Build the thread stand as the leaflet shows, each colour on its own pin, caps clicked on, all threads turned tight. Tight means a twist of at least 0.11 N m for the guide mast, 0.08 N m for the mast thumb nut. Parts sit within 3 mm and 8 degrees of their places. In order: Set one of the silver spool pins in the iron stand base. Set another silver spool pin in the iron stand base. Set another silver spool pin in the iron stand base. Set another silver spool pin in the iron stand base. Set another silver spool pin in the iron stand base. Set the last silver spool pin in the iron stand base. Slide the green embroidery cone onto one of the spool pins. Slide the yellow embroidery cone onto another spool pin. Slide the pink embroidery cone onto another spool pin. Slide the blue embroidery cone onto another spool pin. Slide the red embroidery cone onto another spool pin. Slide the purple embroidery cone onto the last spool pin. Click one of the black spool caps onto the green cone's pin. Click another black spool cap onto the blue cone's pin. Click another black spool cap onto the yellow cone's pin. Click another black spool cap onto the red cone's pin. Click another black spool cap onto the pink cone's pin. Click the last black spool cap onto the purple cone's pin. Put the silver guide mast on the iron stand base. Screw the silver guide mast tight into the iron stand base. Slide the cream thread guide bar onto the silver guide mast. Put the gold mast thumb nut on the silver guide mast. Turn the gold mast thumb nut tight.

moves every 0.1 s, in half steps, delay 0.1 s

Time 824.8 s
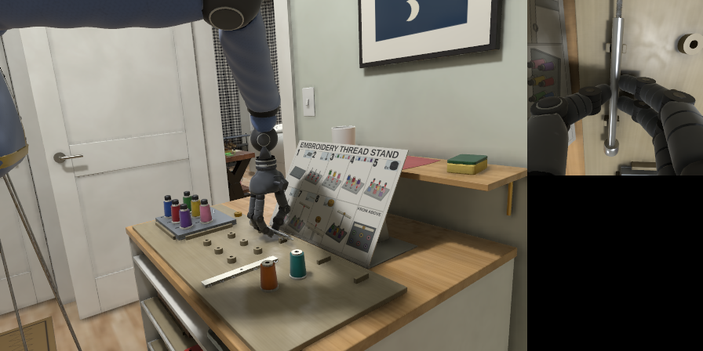C513 R499593503500600500417500444005t500485676i515512678m485513677e488454409

R498472501
R498482501
hold
hold
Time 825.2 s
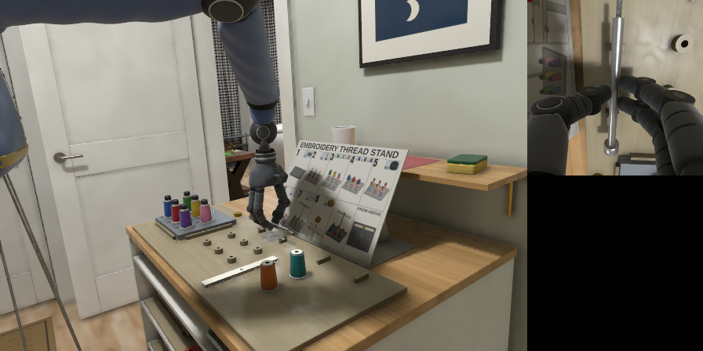C513 R499588503500600500417500444005t500485676i515512678m485513677e488452408

hold
R496476501504510505500
R496456501506524510500
R497442503511536517500
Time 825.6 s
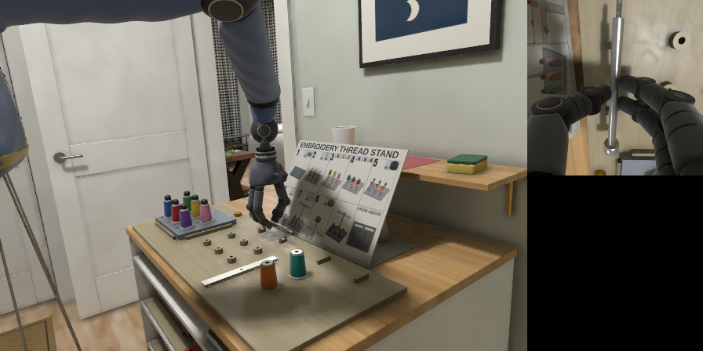C513 R499586504498600501414499448005t500485676i515512678m485513677e488451407

R493442509511542522500
R490446513511546523500
R486450518510546526500e496512463
R484456519509546529500e499514470
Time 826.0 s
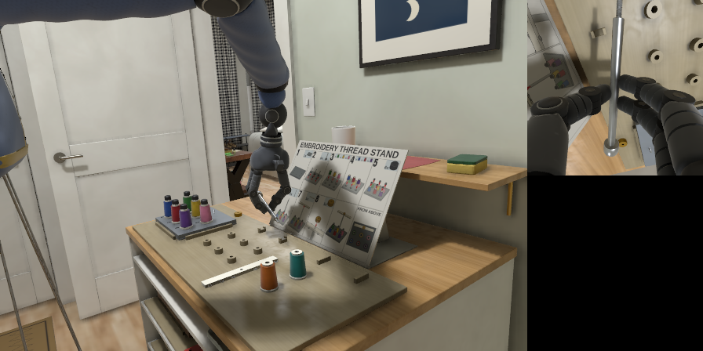C513 R497575506485598512404488476005t500485676i515512678m485513677e487451398

R482460524507546529500
R477464524505546530500
R476468527504544531500
R477472528502544532500
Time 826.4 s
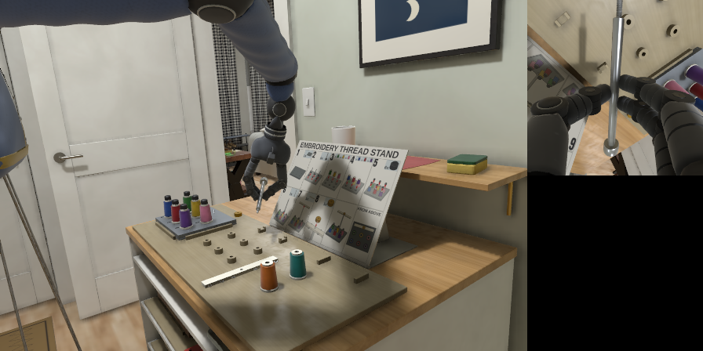C513 R493567511471593523405469507005t500485676i515512678m485513677e486455391

R477476528502542533500
R477478528501542534500
R474480527499540535500
R473482530499540537500
